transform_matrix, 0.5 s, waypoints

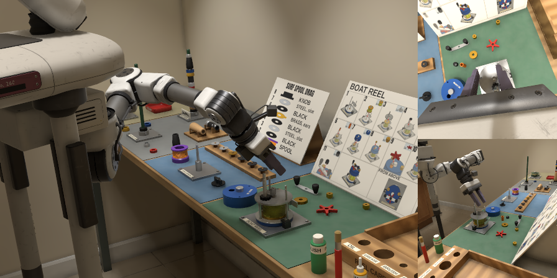R 656 -171 147, 57 -17 -81, -29 -96 0, 38. Camera -443 -1269 744, 60 74 -31, 76 -65 -8
matrix: 0.770 -0.292 0.567 0.656 -0.237 -0.956 -0.170 -0.171 0.592 -0.003 -0.806 0.147; gripper: 0.038

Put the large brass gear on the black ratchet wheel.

matrix: 0.635 -0.633 0.443 0.775 -0.520 -0.774 -0.360 -0.143 0.571 -0.002 -0.821 0.073; gripper: 0.054
